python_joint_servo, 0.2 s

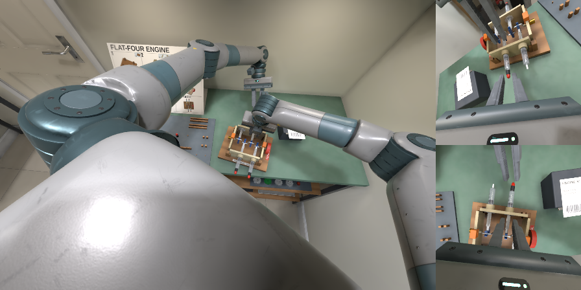R joints 72 -4 -103 91 -124 75 79, 516 183 103, 23 11 -97, 39 -92 -1, 21. L joints 66 27 -87 39 117 -91 23, 636 245 88, -44 -49 -75, -38 86 -34, 21. Torso joints 858. Base. Head 42 63. Camera 105 44 762, 34 30 -89, 66 -75 0
right.servo_j([1.249, -0.076, -1.806, 1.583, -2.165, 1.312, 1.387])
right.gripper.move(0.021)
left.servo_j([1.152, 0.477, -1.512, 0.683, 2.050, -1.592, 0.400])
left.gripper.move(0.021)
torso.move(0.858)
base.move(0.000, 0.000, 0.000)
head.move(0.727, 1.096)

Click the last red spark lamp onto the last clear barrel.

right.servo_j([1.283, -0.072, -1.778, 1.617, -2.131, 1.347, 1.393])
left.servo_j([1.157, 0.611, -1.512, 0.958, 2.031, -1.525, 0.505])
